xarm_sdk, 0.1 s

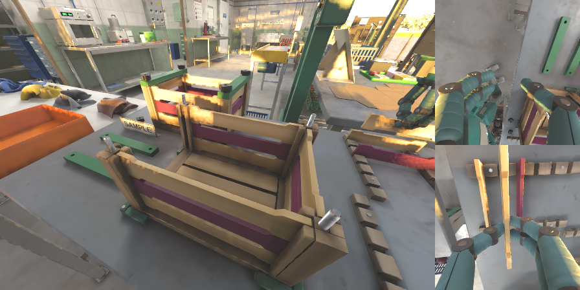R 477 -512 113, -8 6 -99, -88 46 10, 1, tips 0 -11 144, 12 8 146, -12 8 146. L 299 329 252, 0 0 -100, 93 -36 0, 39, tips 0 29 145, 12 -27 146, -12 -28 147. Base. Head -5 38. Camera 194 -8 294, 78 -7 -62, -9 -100 0
right.set_servo_cartesian([476.8, -511.8, 113.3, 174.1, 0.8, -117.5])
right.set_gripper_position(10)
right.move_thumb(0.0, -10.7, 144.1)
right.move_index(11.5, 8.0, 145.8)
right.move_middle(-11.5, 7.7, 146.0)
left.set_servo_cartesian([298.5, 328.8, 252.3, 179.8, -0.2, 68.7])
left.set_gripper_position(266)
left.move_thumb(0.0, 29.0, 145.1)
left.move_index(11.5, -27.5, 146.2)
left.move_middle(-11.5, -27.6, 146.8)
base.move(0.0, 0.0, 0.0)
head.move(-5.1, 38.1)

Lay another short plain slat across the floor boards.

right.set_servo_cartesian([476.0, -496.1, 165.3, 173.9, 0.7, -114.9])
right.set_gripper_position(0)
right.move_thumb(0.0, 17.8, 126.1)
right.move_index(11.5, -14.2, 133.6)
right.move_middle(-11.5, -15.3, 133.5)
left.set_servo_cartesian([298.6, 329.0, 252.0, 179.8, -0.2, 68.7])
left.set_gripper_position(267)
left.move_thumb(0.0, 29.1, 145.1)
left.move_index(11.5, -27.6, 146.2)
left.move_middle(-11.5, -27.7, 146.7)
base.move(-0.1, -0.1, 0.0)
head.move(-5.0, 38.0)
